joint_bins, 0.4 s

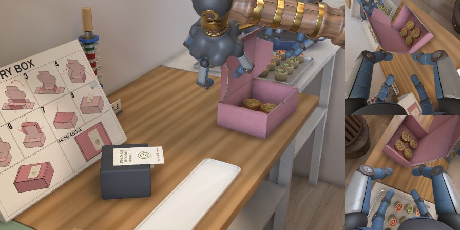R joints -9 10 40 90 30 -104 -11, 606 -299 156, 18 57 -80, 97 -24 5, 81, tips 0 -50 179, 49 0 178, 0 50 179, -50 0 179. L joints -57 21 81 99 23 -104 -20, 643 120 223, 22 -64 -73, -97 -5 -25, 80, tips 0 50 179, 50 0 179, 0 -50 179, -50 0 179. Torso joints 625. Base. Camera 158 1192 647, 45 -78 -43, -87 -50 -1

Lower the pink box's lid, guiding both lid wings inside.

133 149 127 108 119 126 132 105 128 128 128 128 128 128 128 128 128 128 128 128 183 171 117 69 61 120 102 105 128 128 128 128 128 128 128 128 128 128 128 128 128 128 128 128
